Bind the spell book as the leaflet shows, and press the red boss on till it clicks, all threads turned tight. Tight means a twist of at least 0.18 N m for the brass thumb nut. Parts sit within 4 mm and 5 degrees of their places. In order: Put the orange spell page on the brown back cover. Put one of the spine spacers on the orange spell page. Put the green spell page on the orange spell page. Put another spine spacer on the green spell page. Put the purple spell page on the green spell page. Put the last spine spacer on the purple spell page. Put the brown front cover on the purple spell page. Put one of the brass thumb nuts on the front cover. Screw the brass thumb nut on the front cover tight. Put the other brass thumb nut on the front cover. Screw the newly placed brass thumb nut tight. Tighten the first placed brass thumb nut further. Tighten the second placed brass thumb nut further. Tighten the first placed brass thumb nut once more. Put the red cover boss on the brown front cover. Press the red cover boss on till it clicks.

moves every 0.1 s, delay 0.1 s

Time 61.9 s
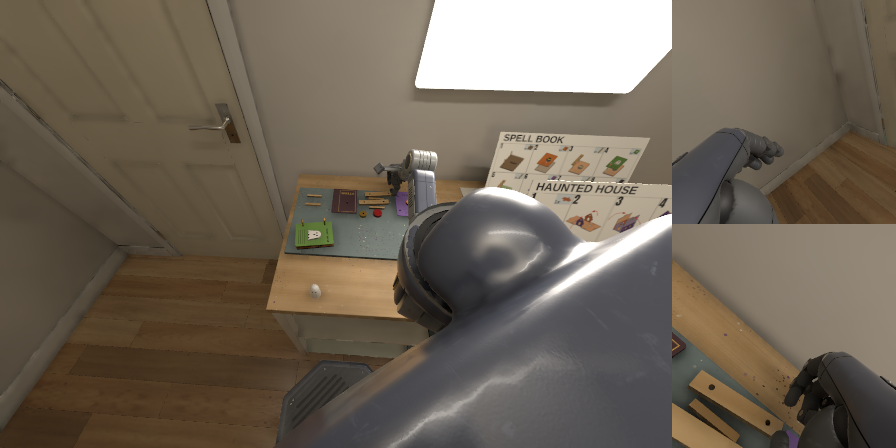C552 R556644407500600500497500600013t517527606i518567608m506543574r490540566l478539559e554620309 L380580223487593534591525466096t515512623i521394624m504394625r487393622l472396602e417611170 E459552

R500500499500500500500
hold
hold
hold
R501505500
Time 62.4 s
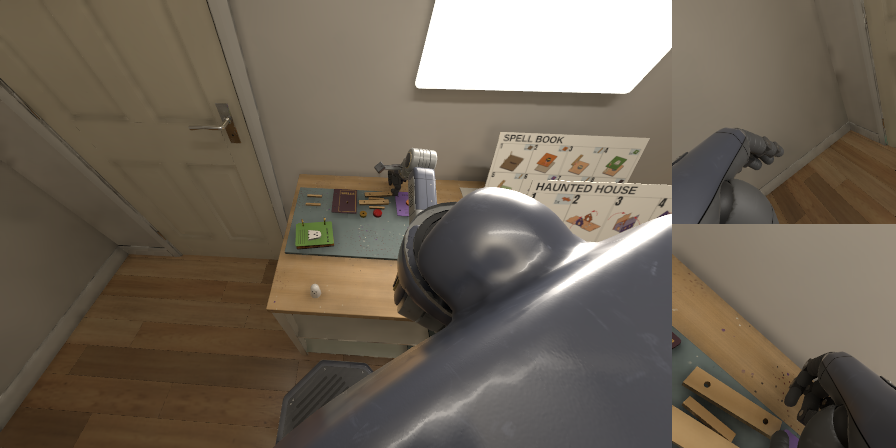C552 R557644407500600500497500600013t517527606i518567608m506543574r490540566l478539559e554620309 L380580223487593534591525466096t515512623i521394624m504394625r487393622l472396602e417611170 E459552

R502511501501501500500
R502513501
R501512500
R501510499
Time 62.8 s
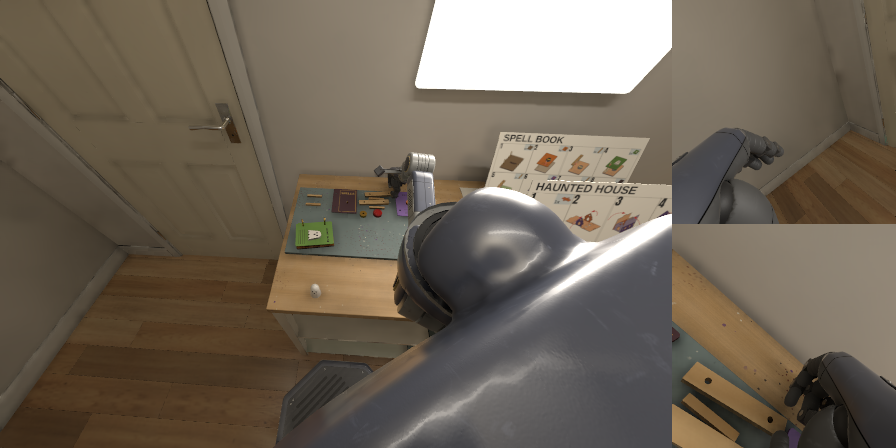C552 R557649408500600501498499600013t517527606i518567608m506543574r490540566l478539559e553621308 L380580223487593534591525466096t515512623i521394624m504394625r487393622l472396602e417611170 E459552

R500508499
R500507499
R500505499
hold
